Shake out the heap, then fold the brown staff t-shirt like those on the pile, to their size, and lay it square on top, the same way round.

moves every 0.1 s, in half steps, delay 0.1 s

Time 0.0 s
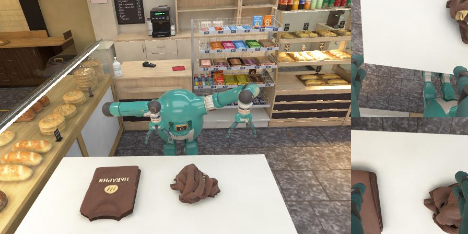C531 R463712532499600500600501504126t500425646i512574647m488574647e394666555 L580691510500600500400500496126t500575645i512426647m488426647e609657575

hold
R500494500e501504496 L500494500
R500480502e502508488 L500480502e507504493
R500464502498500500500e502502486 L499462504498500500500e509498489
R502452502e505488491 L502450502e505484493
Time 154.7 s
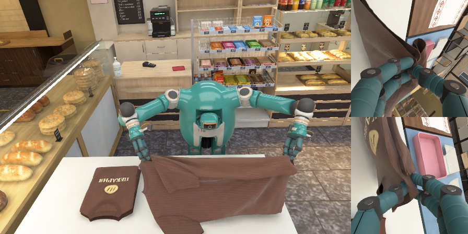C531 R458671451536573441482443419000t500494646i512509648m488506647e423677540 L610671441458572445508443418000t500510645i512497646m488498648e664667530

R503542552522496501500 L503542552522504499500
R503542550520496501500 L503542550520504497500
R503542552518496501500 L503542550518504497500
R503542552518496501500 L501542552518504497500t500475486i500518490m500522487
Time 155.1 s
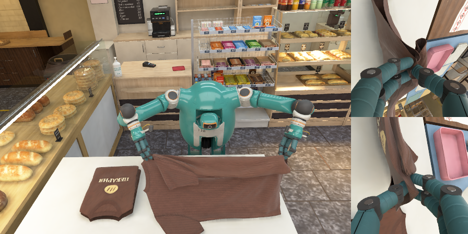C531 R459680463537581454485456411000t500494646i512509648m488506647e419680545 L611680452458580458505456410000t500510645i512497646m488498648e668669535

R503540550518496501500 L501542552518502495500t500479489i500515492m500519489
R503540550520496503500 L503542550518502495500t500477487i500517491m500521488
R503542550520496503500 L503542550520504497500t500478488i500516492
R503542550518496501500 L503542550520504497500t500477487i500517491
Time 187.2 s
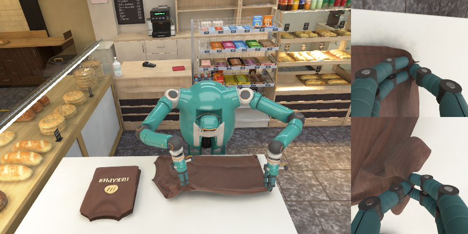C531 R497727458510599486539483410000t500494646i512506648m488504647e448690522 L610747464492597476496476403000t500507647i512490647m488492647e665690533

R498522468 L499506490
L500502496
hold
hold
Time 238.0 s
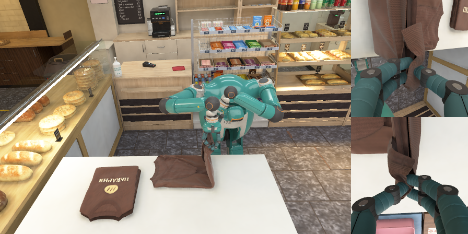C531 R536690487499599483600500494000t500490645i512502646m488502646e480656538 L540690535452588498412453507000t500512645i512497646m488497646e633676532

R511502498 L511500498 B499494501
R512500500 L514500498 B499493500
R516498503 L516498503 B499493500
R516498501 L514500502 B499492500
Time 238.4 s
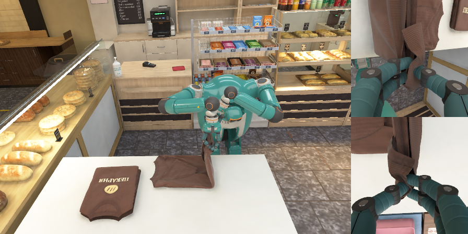C531 R536690487499599483600500494000t500490645i512502646m488502646e479656537 L540690535452588498412453507000t500512645i512497646m488497646e632677532

R516502499 L516500499 B499491501
R516502499 L518500499 B499491501
R518500499 L518500499 B499490500
R522498500 L520500499 B499490500
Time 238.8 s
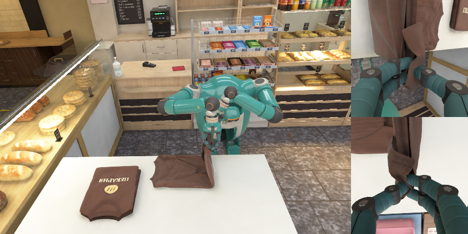C531 R536690486499599483600500494000t500490645i512502646m488502646e478656535 L540690535452588498412453506000t500512645i512497646m488497646e632678532

R522500500 L522500500 B499489501
R521500497498502500500 L522500500 B499488501
R522500500 L524500500 B498488500
R524500500500500500500 L524500500500502498500 B498488500
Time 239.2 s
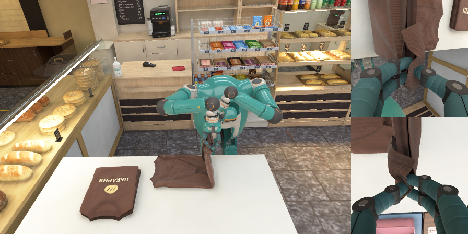C531 R536690486499598482600500494000t500490645i512502646m488502646e477656533 L540690535452588498412453506000t500512645i512497646m488497646e632679533

R526500500 L526500500 B499487501
R526500500 L527500498 B499486501
R525502498 L527500499 B498486501
R527500499 L526500500e520514499 B498486501
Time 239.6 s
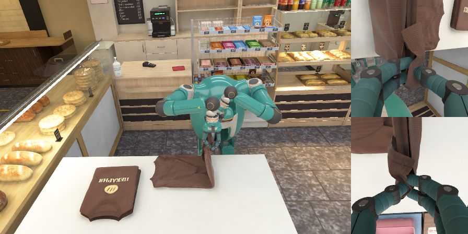C531 R536691486499599483600500494000t500490645i512502646m488502646e475656531 L540691535453588498412453507000t500512645i512497646m488497646e631680533

R530498501 L528498501 B498485501
R531500499 L531500499 B499485500
R529498499 L531498499 B499485500
R531500499e523492494 L531502499 B498484501
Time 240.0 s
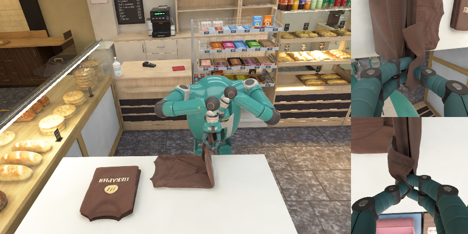C531 R537690486499598483600500494000t500490645i512502646m488502646e474656529 L540690535453588498412453507000t500512645i512497646m488497646e629682534

R531500499 L533502500 B498484501
R530498501 L530500501 B498484501
R533502500500502500500 L533500500 B498483501
R533502498 L533500498 B498483501
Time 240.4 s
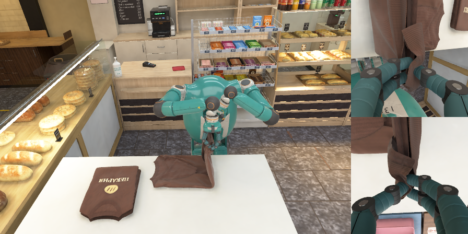C531 R537691486499598483600500494000t500490645i512502646m488502646e473655527 L540690535453588498412453506000t500512645i512497646m488497646e628683535

R531498497 L533500500500502500500 B498483501
R533498500 L533500500 B498483501
R534500502 L535500500 B498483501
R535500500 L535500500 B498483500
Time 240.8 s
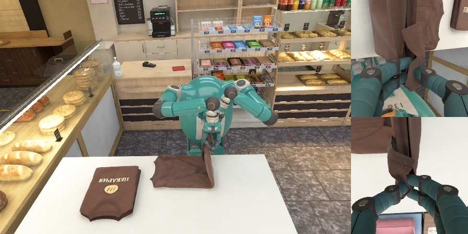C531 R537690486499598483600500494000t500490645i512502646m488502646e472654526 L540690535453588498412453507000t500512645i512497646m488497646e628684538

R535500498 L535500500 B498482500
R533500498 L533500500 B498482501
R533500500 L533500500 B498483501
R535500500 L535500498 B498483501
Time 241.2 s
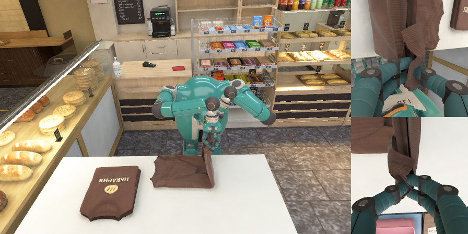C531 R536690486499599483600500494000t500490645i512502646m488502646e472654525 L539690535453588498412453507000t500512645i512497646m488497646e626686540

R535500500 L537500499 B498483501
R533500500 L535500500 B498483501
R533500500 L533500500 B498483501
R533500500 L533500500 B498482501
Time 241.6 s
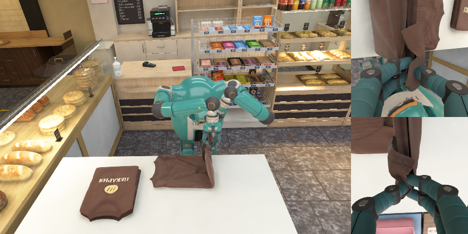C531 R537690486499598483600500495000t500490645i512502646m488502646e472653524 L540690535453588498412453506000t500512645i512497646m488497646e625687544

R533500498500502500500 L533500500 B498483501
R531500498 L533500498e520510514 B499483501
R533500500 L535500498 B499483501
R533500500 L533500500 B498484501
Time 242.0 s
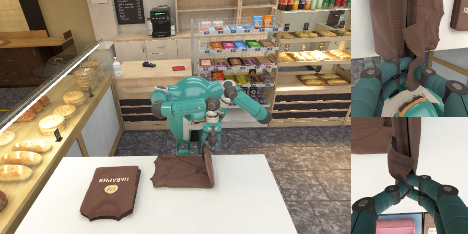C531 R537690486499599483600500494000t500490645i512502646m488502646e472653525 L540690535453588498412453506000t500512645i512497646m488497646e623689547

R531500500 L531500500500502500500 B498484500
R531498500 L530500502 B498484500
R529500499 L531500500 B498485501
R527502499 L529500499 B498485501
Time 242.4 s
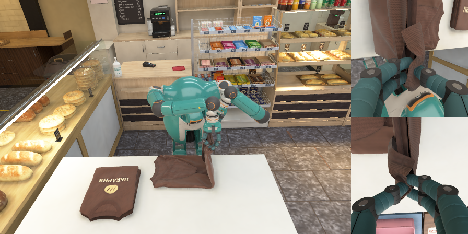C531 R537690486499599483600500494000t500490645i512502646m488502646e472652526 L540690535453588498412453507000t500512645i512497646m488497646e622689551

R529500499 L531500500 B498485501
R529498499 L529500499 B499486501
R526500501 L526500501 B499486501
R527500499 L527500499 B499487500
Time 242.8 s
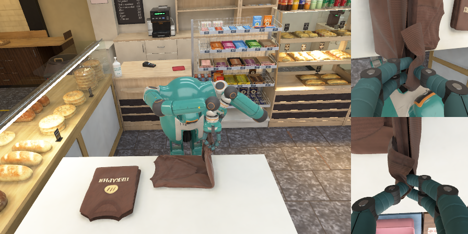C531 R537690486499599483600500495000t500490645i512502646m488502646e473652527 L540690535452588498412453506000t500512645i512497646m488497646e620690555

R525500499 L525500499 B498487500
R524500501 L524500501 B498487501
R522500500 L524500501 B499488501
R522500500 L522500500 B499489501
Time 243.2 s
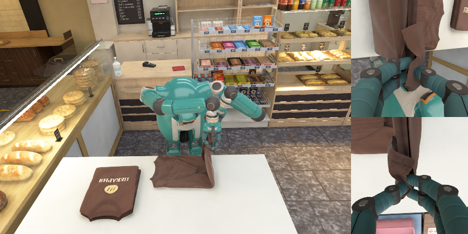C531 R537690486499599483600500495000t500490645i512502646m488502646e473652529 L540690535453588498412453506000t500512645i512497646m488497646e618691559

R523500498498502500500 L523500498 B499489500
R520500500 L520500500 B499490500
R516498499 L518500502 B499490500
R516500499 L518500500 B499491501
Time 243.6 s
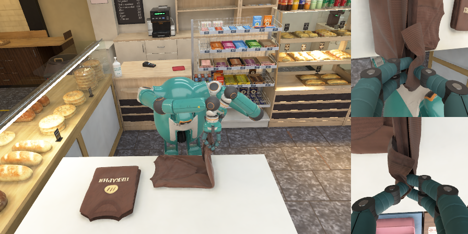C531 R536690486499598482600500494000t500490645i512502646m488502646e474651532 L540690535452588498412453506000t500512645i512497646m488497646e616691561

R518500500 L516500499 B499491501
R516500499 L516500499 B499492500
R514500501 L515500499500502498500 B499493500
R512500500 L512500500 B499493500
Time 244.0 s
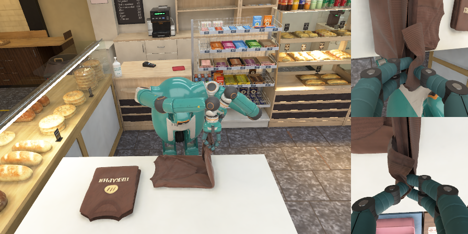C531 R537690486499598482600500494000t500490645i512502646m488502646e475651534 L540690535453588498412453506000t500512645i512497646m488497646e614691563

R512500500 L512500500500500500500 B499494501
R510500500 L510500500 B499495501
R508500500 L510500500 B499495500
R508500500 L508500500 B500496500
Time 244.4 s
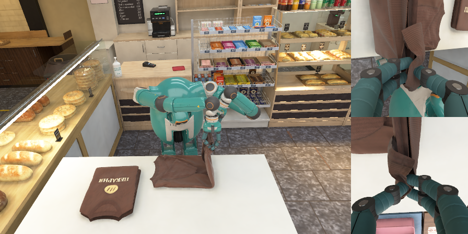C531 R537690486499598482600500494000t500490645i512502646m488502646e476651536 L540690535453588498412453506000t500512645i512497646m488497646e613691565

R506500499 L506500501 B500497500
B500497500
R504500501 L504500501
R502498500 L502498500
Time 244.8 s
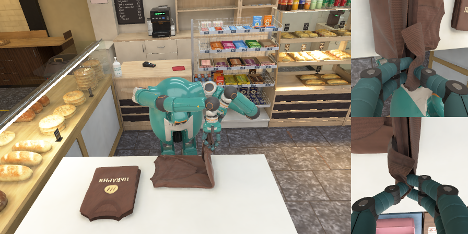C531 R536690486499598482600500494000t500490645i512502646m488502646e477651537 L539690535453588498412453506000t500512645i512497646m488497646e612691566

hold
hold
hold
R500500500
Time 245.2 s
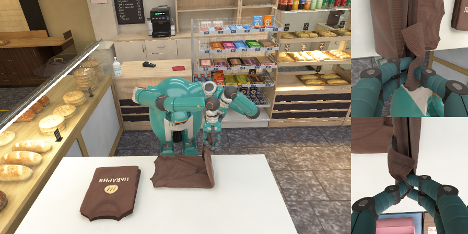C531 R537690486499598482600500494000t500490645i512502646m488502646e477651537 L540690535453588498412453506000t500512645i512497646m488497646e613691566

hold
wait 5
E496499
E481496
E463493
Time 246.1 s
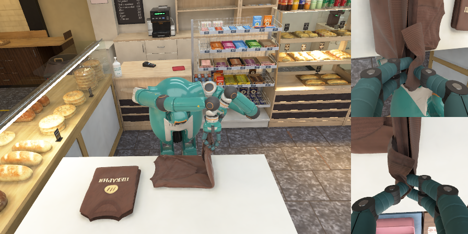C531 R537690486499598482600500494000t500490645i512502646m488502646e477651537 L540690535453588498412453506000t500512645i512497646m488497646e613691566

E457492
E469494
hold
hold
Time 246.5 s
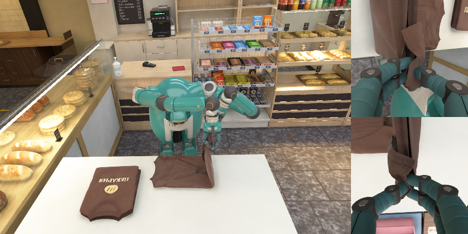C531 R537690486499598482600500494000t500490645i512502646m488502646e477651537 L540690535453588498412453506000t500512645i512497646m488497646e613691566

hold
hold
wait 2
R482510504502500494500 L482510504500500494500e500486496
R464522507502500490500 L464520507498500490500e498472490
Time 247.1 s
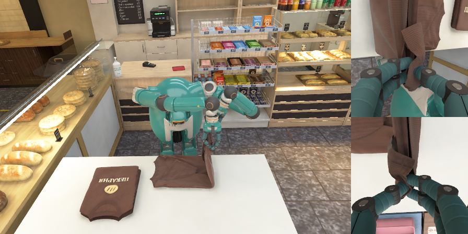C531 R537690486500598482600499494000t500490645i512502646m488502646e474652535 L539691535453588498412453506000t500512645i512497646m488497646e613690566

R452528507502500488500 L454524509498500488500e494466484
R454526509504498488500 L454526509500500488500e490466480
R456524509504498486500 L458524509500500488500e487464478
R456526509504500488500 L458524509498502488500e481468476
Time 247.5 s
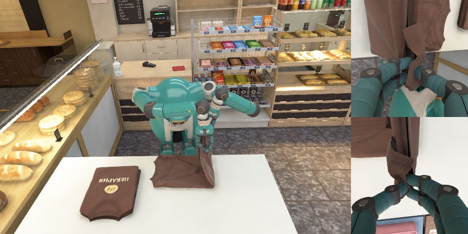C531 R527696488509598484599491495000t500490645i512502646m488502646e454658525 L530696537462592497408462506000t500512645i512497646m488497646e610682561

R452534507504500490500 L452532507498500488500e469484467
R450540503504498490500 L448540505500500488500
R448546501506498492500 L448544503500500486500
R450542503506500492500 L448542503498500486500
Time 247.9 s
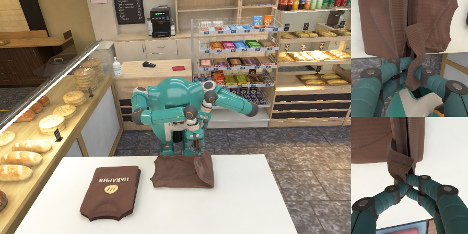C531 R517704490516598487598483495000t500490645i512502646m488502646e438666522 L520704539471596497404471507000t500512645i512497646m488497646e601681553

R450542503506500492500 L448542505498500486500
R450544503506498492500 L448542505500500486500e443490463
R448544503506498494500 L448542503498498486500e445478465
R448544501506498494500 L448542503498498486500e439486466
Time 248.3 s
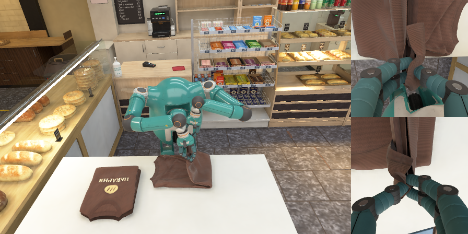C531 R506713490522597491597477495000t500490645i512502646m488502646e424674523 L509713539482598496402483507000t500512645i512497646m488497646e589679545

R448544501506500492500 L448542505500500486500
R450542501504500492500 L448542503500500486500
R448544503504498492500 L448544503498500486500
R448544503504498492500 L448544505498500488500
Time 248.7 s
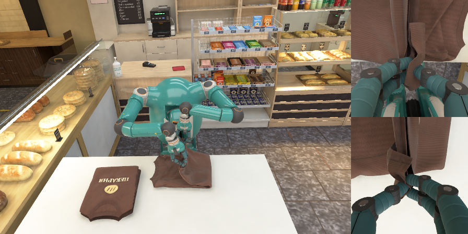C531 R495723491527596495596472494000t500490644i512502646m488502646e411682526 L498723540494600496400494506000t500512645i512497646m488497646e573680538

R448544503504500494500 L446542505498500488500t500474485e428502484
R448544503504500494500 L446544505498500486500e426484486
R448544503504500492500 L448544503498500486500e424488490
R446546503504498492500 L448544503498500488500e424504496
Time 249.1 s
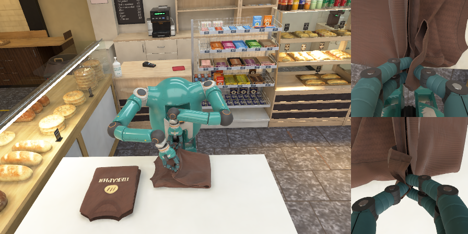C531 R483732492533595498594467494000t500490644i512502646m488502646e400688531 L487733541504600494400505506000t500512645i512497646m488497646e557679535

R448546503504498494500 L446544505500500488500
R450542501504500494500 L448542503498500488500
R458536501504500494500 L460536503498500488500
R470530501 L470528503500500490500
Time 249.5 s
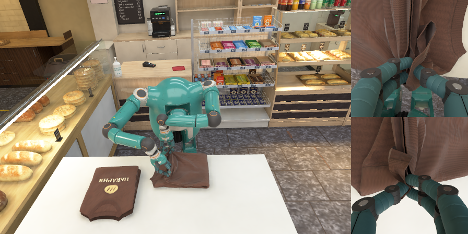C531 R473742492537593501593463493000t500490644i512502646m488502646e391693537 L476742541514599494401514506000t500512645i512497646m488497646e541682536

R476526501500500498500 L476524501500500492500
R476524501500500496500 L476524501498500492500
R474524501 L474524501498500492500
R476522501502500498500 L476522501498500492500
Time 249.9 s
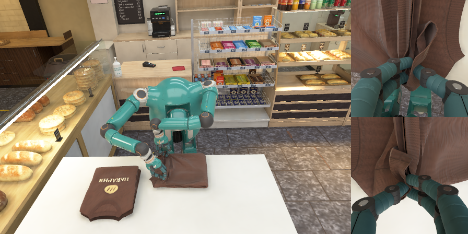C531 R467747493540592502592460493000t500490644i512502646m488502646e387696541 L470748542521598494402521506000t500512645i512497646m488497646e531684538

R486514502 L486514502
hold
hold
hold
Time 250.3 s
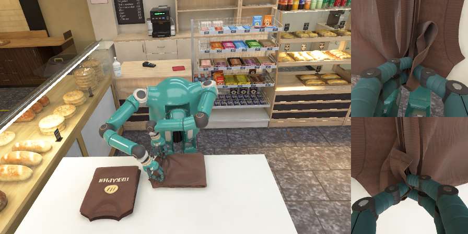C531 R465750493541591503591460493000t500490644i512502646m488502646e386697542 L468750542524597493403524506000t500512644i512497646m488497646e528684539

hold
hold
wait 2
R500502500500500508500e508488490 L498502500502500504500
R500504500502500518500 L498504500502500508500
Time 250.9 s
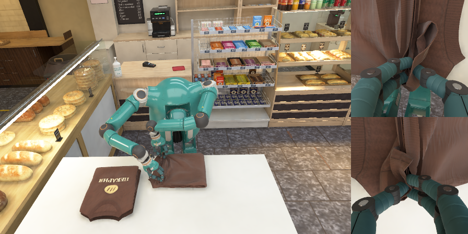C531 R464750493540592503592460493000t500490644i512502646m488502646e387696541 L468750542523597493403524506000t500512644i512497646m488497646e529685539

R500502498501500524500 L500504500500500508500
R500504500501498522500i500482489 L500504500500500508500
R500502500500498514500t500517491i500490494m500488493 L498504500t500482491i500512493m500512493
R498502500t500501498i500506499m500505498 L496502500t500497497i500495498m500496498
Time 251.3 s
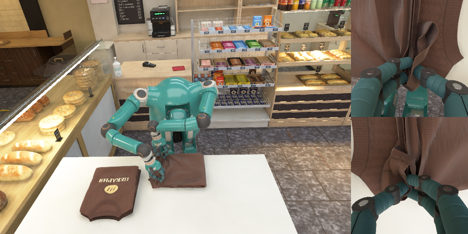C531 R464751493525597504597475494000t500490644i512502646m488502646e391693537 L467751542517598494402518506000t500512645i512497646m488497646e532686539

Rt500490501i500517501m500517500 Lt500508500i500484500m500484500
R496500500t500487501i500518501m500518500 Lt500511502i500483501m500483501
R498500500t500488502i500515501m500515501 L498500500t500511502i500485501m500485501
Rt500495501i500506501m500507501 Lt500505501i500494501m500494501
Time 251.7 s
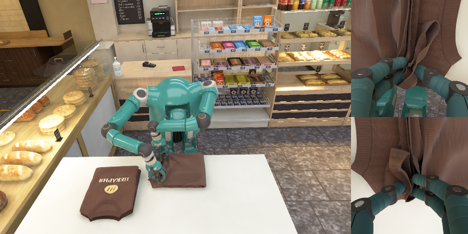C531 R463751493524597504597476494020t500480645i512518646m488517646e391693537 L467751542517598494402518506020t500520645i512482646m488482646e531686539

Rt500499500i500501500m500502500 L500500500t500501500i500499500m500499500
Rt500501500i500499500 Lt500499500
Rm500499500 Li500501500
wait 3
R492500500 L490500500
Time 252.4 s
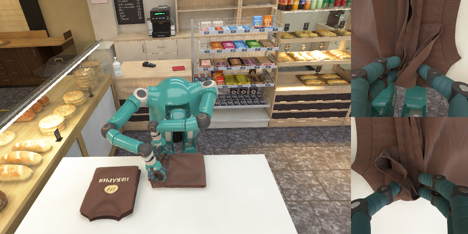C531 R464751493524597504597476494025t500478646i512521647m488520646e391693537 L467751542517598494402518506025t500522645i512479646m488479646e531686539

R482498502 L482498502
R476498501 L478498501
R476500501 L476498501
R478500501 L476498501
